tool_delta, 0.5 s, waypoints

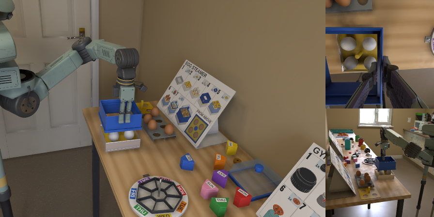R -96 564 973, 0 100 -2, 35 -2 -94, 8. Base. Camera 716, 5 46 89, 99 -11 0

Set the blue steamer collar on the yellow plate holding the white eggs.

R501503500500500500492 B500500500
